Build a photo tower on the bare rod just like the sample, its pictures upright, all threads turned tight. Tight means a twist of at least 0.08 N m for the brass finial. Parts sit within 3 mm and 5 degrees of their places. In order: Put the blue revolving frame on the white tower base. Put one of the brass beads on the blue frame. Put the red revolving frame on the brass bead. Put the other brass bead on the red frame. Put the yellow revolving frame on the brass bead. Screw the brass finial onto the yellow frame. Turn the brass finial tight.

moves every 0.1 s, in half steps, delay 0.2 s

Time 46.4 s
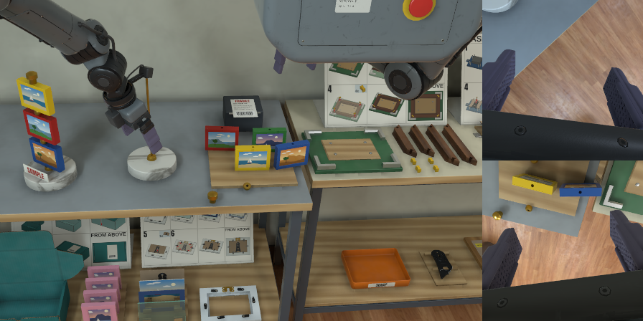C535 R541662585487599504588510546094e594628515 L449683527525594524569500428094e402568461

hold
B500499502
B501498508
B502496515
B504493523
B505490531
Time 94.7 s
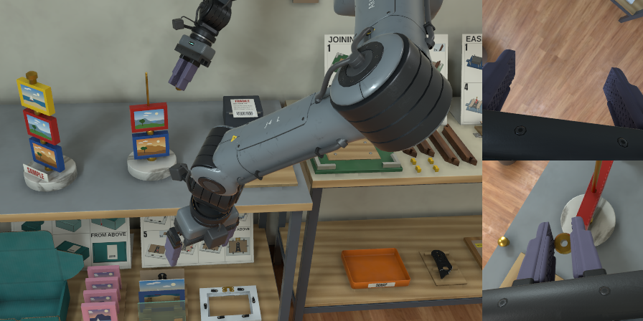C535 R461674584452576457433500574021e539577657 L485683437482594529586500551094e538568376

R448440500500538500500e471486491
R462458498500528500500e475492491
R476474499500518500500
R490488499
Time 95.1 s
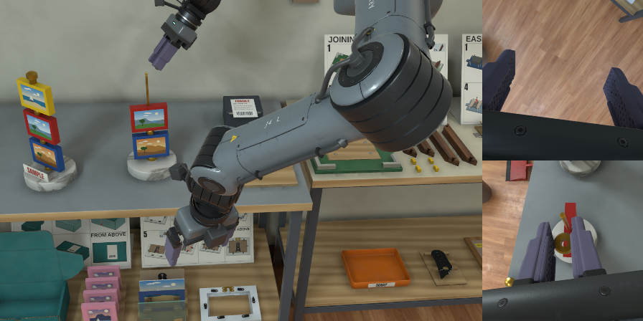C535 R448660583441576474460500592021e535574656 L485683437482594529586500551094e538568376

R498496500500502502500
hold
hold
R494504497
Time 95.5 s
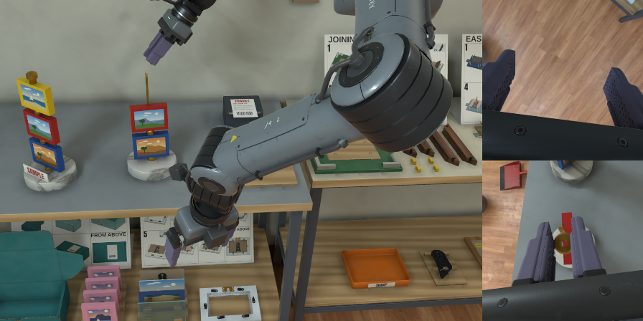C535 R446657583439576478466500594021e533574655 L485683437482594529586500551094e538568376

R489506491500500498500
R484508488
R481512488
R485516490
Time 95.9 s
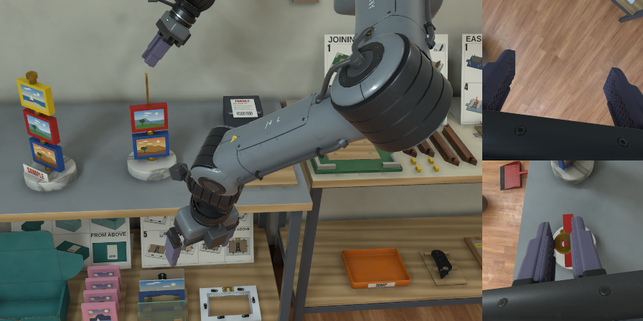C535 R445658582439576478466500594021e531574654 L485683437482594529586500551094e538568376

R489516493502498500500
R494518497
R498520498500500500500
R500526500
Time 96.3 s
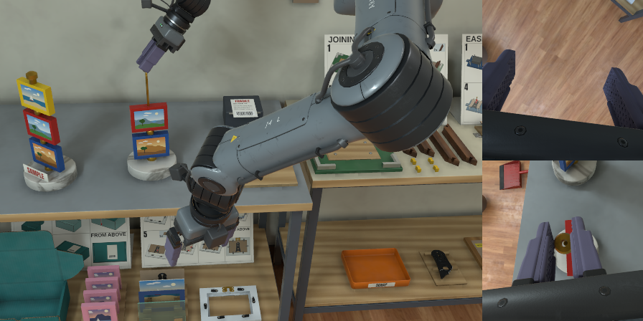C535 R442661580440577478465500594021e528577651 L485683437482594529586500551094e538568376

R500534500
R500548500
R500560500
R502568500
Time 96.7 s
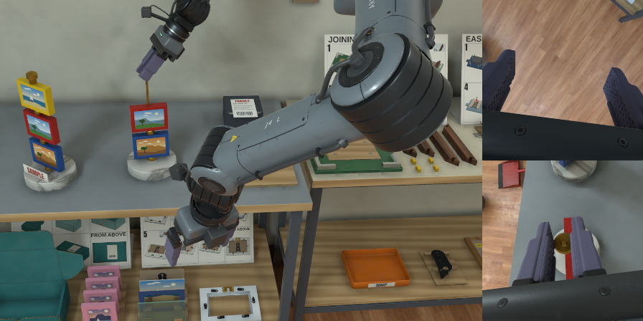C535 R441669580440577478465500594021e527580650 L485683437482594529586500551094e538568376

R500564500
R500552500
R500540500
R500524502
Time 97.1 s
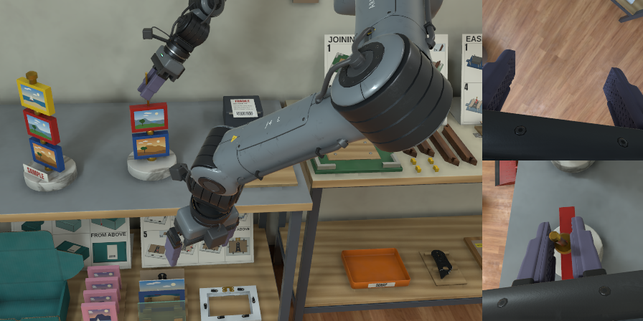C535 R441683580440577478465500594021e525587645 L485683437482594529586500551094e538568376

R502512500
hold
hold
R500502500500500500535
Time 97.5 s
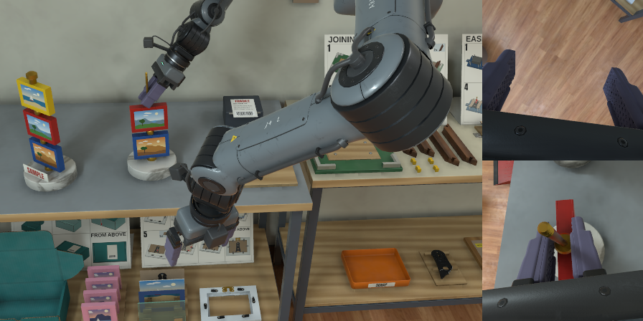C535 R441687580440577478465500594021e525590643 L485683437482594529586500551094e538568376

hold
hold
hold
hold
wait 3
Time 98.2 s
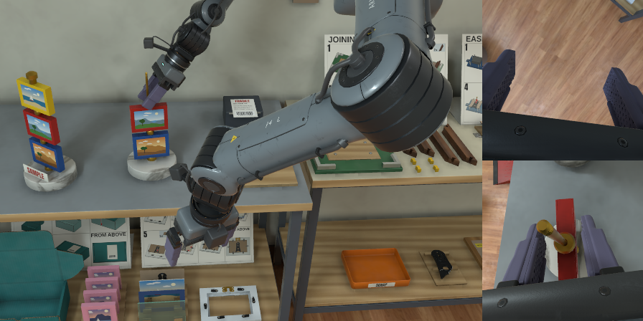C535 R442688580440577478465500594039e525590643 L485683437482594529586500551094e538568376

R500498500
R504492502
R513486505e503484512
R521476508e510478521
R531468510
